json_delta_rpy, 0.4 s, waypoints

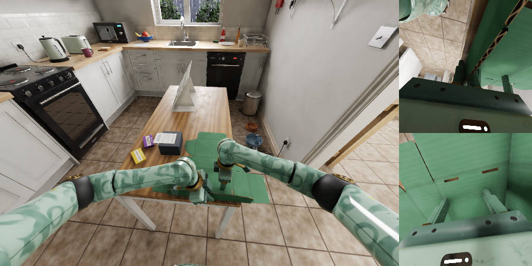R 474 -68 15, 0 -1 -100, -100 0 0, 80. L 382 -17 29, 0 -50 -87, 100 0 0, 9. Base. Camera 155 7 596, 73 7 -68, 10 -100 0

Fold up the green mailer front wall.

{"right": {"position": {"x": -2.0, "y": 1.3, "z": -8.4}, "rotation": {"roll": 0.1, "pitch": 0.0, "yaw": 0.3}}, "left": {"position": {"x": 2.0, "y": 0.8, "z": -1.6}, "rotation": {"roll": 0.3, "pitch": 0.0, "yaw": -0.1}, "grip": 0.00}, "base": {"forward": 0.0, "left": -0.1, "turn_left": 0.0}}
